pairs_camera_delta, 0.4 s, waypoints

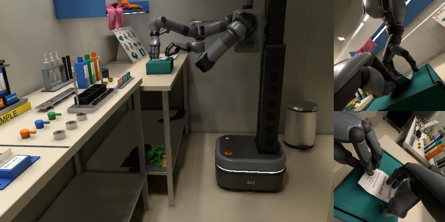R -67 -374 1953, 7 92 38, -17 39 -91, 51, tips 17 12 123, 27 80 124, 6 80 124, -16 81 121. L 2 -381 1922, -73 66 16, 67 66 33, 0, tips 17 -39 123, 24 -48 124, 6 -51 125, -12 -44 119. Base. Camera 1187, -5 -94 -33

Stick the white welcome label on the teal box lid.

R: position x=+1 y=+7 z=+4 rotation rx=+0.4 ry=+0.1 rz=-0.5 grip=+2 thumb thumb_x=+0 thumb_y=+0 thumb_z=+0 index index_x=+0 index_y=+2 index_z=+0 middle middle_x=+0 middle_y=+1 middle_z=+0 ring ring_x=+0 ring_y=+0 ring_z=+0 | L: position x=-2 y=+3 z=+0 rotation rx=-0.1 ry=-0.1 rz=-0.6 thumb thumb_x=+8 thumb_y=-32 thumb_z=-16 index index_x=-2 index_y=+25 index_z=-15 middle middle_x=+0 middle_y=+10 middle_z=-5 ring ring_x=+0 ring_y=+5 ring_z=-3 | base forward=+0 left=+0 turn_left=+0.0
